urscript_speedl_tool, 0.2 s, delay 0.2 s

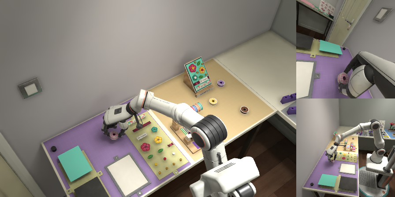R -181 1275 828, -11 99 -5, -99 -11 4, 24, tips 22 34 177, 21 97 178, 9 62 93, -14 58 83, -30 58 75. Base. Camera 2147, 0 77 64, 100 0 0

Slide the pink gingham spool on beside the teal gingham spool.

speedl(in_tool([-0.128, -0.168, -0.113, -0.24, 0.44, 0.29]), a=5)
rq_move(238)
set_thumb([0.000, 0.000, 0.000])
set_index([0.000, 0.000, 0.000])
set_middle([0.000, 0.010, -0.002])
set_ring([0.002, 0.009, -0.008])
set_little([0.000, 0.000, 0.000])
set_base([0.000, 0.000, 0.00])
